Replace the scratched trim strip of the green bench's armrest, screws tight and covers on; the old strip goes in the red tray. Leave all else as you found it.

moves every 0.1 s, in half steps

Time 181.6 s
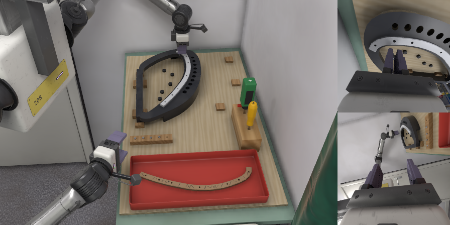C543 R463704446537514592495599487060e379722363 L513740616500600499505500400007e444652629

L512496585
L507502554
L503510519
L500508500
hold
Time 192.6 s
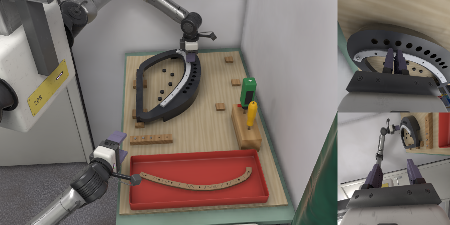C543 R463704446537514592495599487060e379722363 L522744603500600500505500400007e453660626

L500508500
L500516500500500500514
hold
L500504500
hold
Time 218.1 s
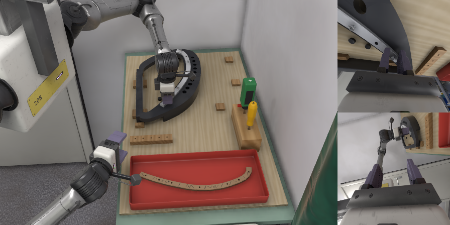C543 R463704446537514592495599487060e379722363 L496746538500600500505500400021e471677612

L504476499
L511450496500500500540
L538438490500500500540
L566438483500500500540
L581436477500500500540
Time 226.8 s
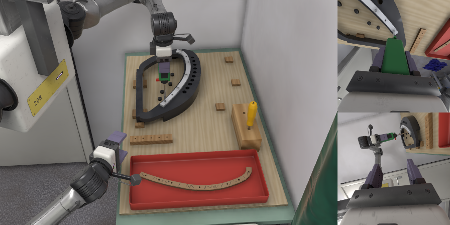C543 R463704446537514592495599487060e379722363 L494705538500600500505500400042e470664616

L500512500
L500512500
L498514500
L498512500
hold
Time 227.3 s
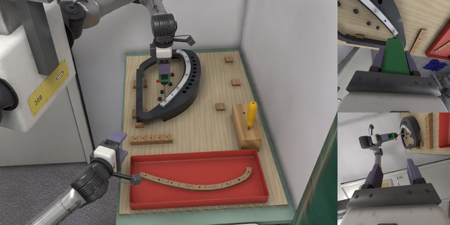C543 R463704447537514592495599487060e379722363 L494706538499600500505500400042e470664616

hold
hold
L498514500
hold
hold
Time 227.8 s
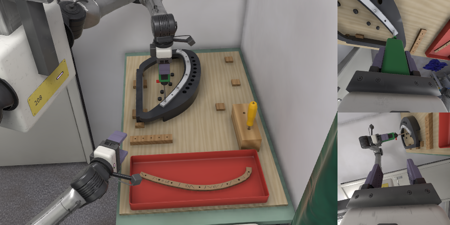C543 R463704447537514592495599487060e379722363 L494706538499600500506500400042e470664616

hold
hold
hold
hold
L498514500
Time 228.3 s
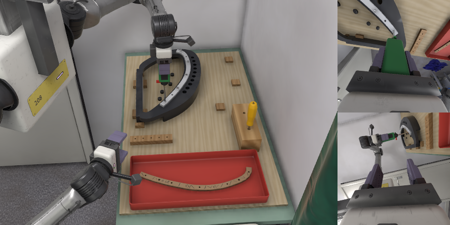C543 R463704447537514592495599487060e379722363 L494707538499600500506500400042e470664616

hold
hold
hold
hold
hold
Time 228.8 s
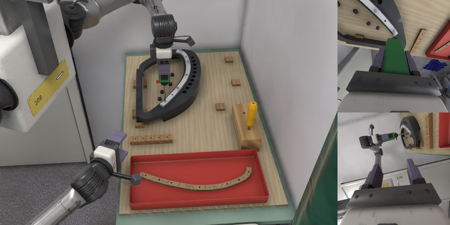C543 R463704447537514592495599487060e379722363 L494707538499600500506500400042e470664616

hold
L498512500
hold
hold
hold
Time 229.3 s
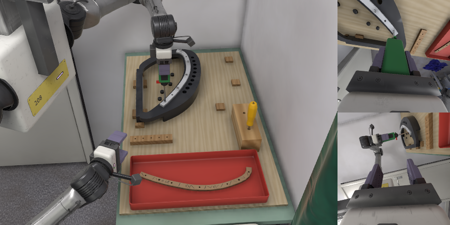C543 R463704447537514592495599487060e379722363 L494707538499600500506500400042e470664616

hold
hold
hold
hold
hold
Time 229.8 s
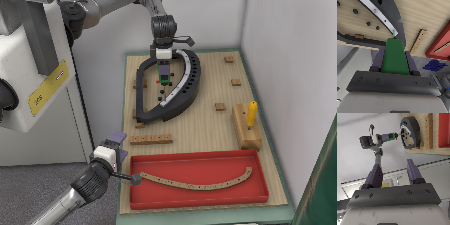C543 R463704446537514592495599487060e379722363 L494707538499600500506500400042e470664616

hold
hold
hold
hold
hold
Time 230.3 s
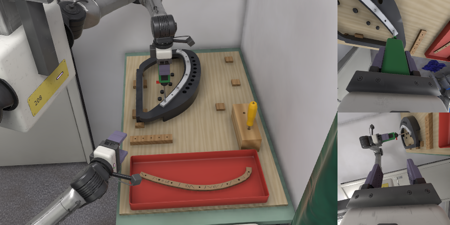C543 R463704446537514592495599487060e379722363 L494707538500600500508500400042e470664616

hold
hold
hold
hold
L500504500
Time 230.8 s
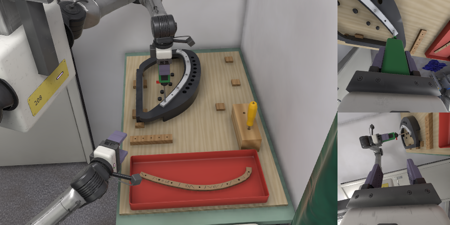C543 R463704446537514592495599487060e379722363 L494707538499600500507500400042e470664616

L500500500
L500498500500496500500
L500498500500490500500
L500490500500490500500
L502480502
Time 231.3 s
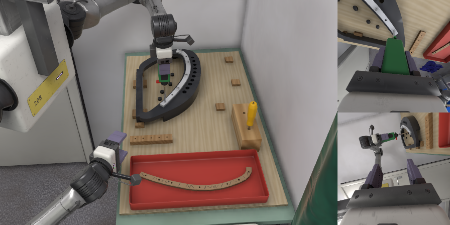C543 R463704446537514592495599487060e379722363 L494706538500600500512500401042e470664616

L509470510500500500500
L515468521500502500500
L524478539500504500500
L532490552500506500500
L537496557500506500500
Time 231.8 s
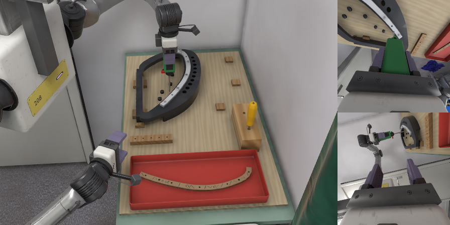C543 R463704446537514592495599487060e379722363 L499701547499600500509500400042e465661619

L537498557500506498500
L534498552500504498500
L529498545500504500500
L518498527
L507498509
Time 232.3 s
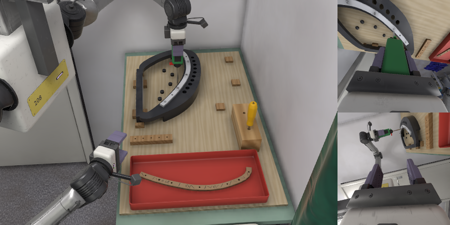C543 R463704446537514592495599487060e379722363 L507701558500600500505500400042e458658624

hold
L500498500
L500500500
L502512500
L502524498
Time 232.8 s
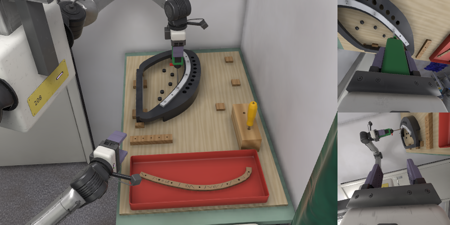C543 R463704446537514592495599487060e379722363 L507703558499600500505500400042e458658624

L500524498
L500518500
L500514502
L498512500
L498512500
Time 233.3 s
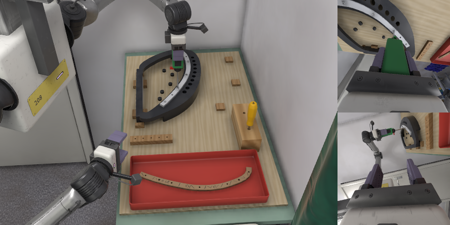C543 R463704447537514592495599487060e379722363 L507706558499600500505500400042e458659623

hold
hold
L498514500
hold
hold
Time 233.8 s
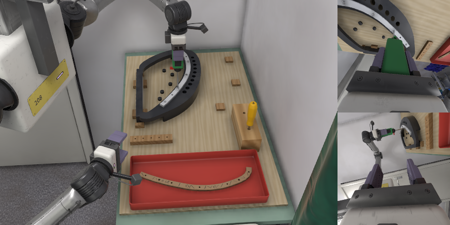C543 R463704447537514592495599487060e379722363 L507706558499600500505500400042e458659623

hold
hold
hold
L498514500
hold
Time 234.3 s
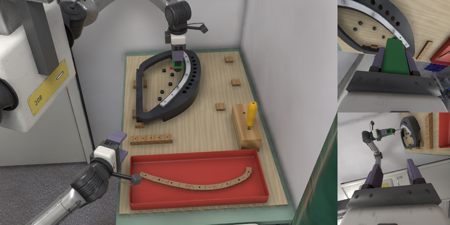C543 R463704447537514592495599487060e379722363 L507706558499600500505500400042e458659623

hold
hold
L498514500
hold
hold
